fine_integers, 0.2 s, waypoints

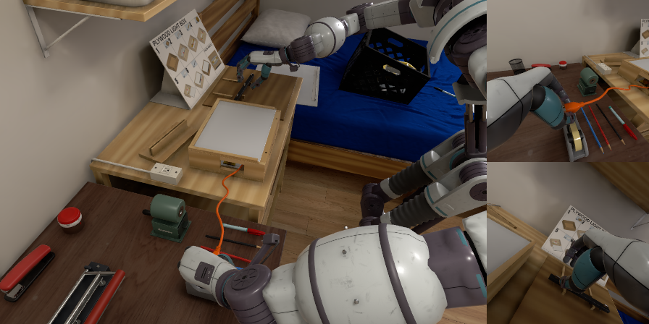R 699 -136 118, 42 3 -91, 91 5 42, 35, tips 21 30 153, 34 86 154, 9 85 154. L 542 663 92, 7 -53 -84, -100 -4 -6, 10, tips 22 -35 153, 24 -75 155, 9 -56 78. Base. Camera 379 1039 764, 20 -72 -66, -95 -30 4
69890,-13564,11835,19346,20387,4580,3470,2132,3046,15334,3375,8565,15427,914,8547,15434,54236,66306,9159,19470,-19072,6247,992,2202,-3522,15292,2435,-7543,15506,881,-5566,7821,0,0,0

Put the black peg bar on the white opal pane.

71303,-18276,10207,19820,20333,4199,3454,2165,3020,15344,3381,8540,15411,836,8565,15430,54236,66339,9258,19454,-19083,6250,0,2481,-5824,14591,2771,-5300,14706,878,-5520,7880,5,-13,-2
